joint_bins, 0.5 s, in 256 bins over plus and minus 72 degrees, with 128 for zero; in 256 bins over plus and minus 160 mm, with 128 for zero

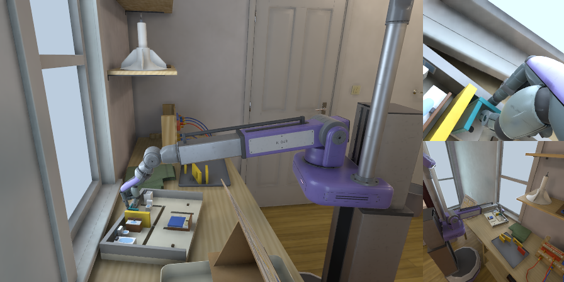R joints -11 82 218 -5 -52 14, 819 162 889, -10 4 -99, 99 0 -10, 0, tips 17 42 122, 16 64 123, 6 36 79, -8 29 69, -17 31 60. Torso joints 692. Base. Camera 424 1068 1471, 8 -95 -30, -100 -9 1

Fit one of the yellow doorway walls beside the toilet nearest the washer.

128 128 128 128 128 128 29 126 117 128 127 133 128 128 129 133 128 128 134 127 129 135 128 128 128 128
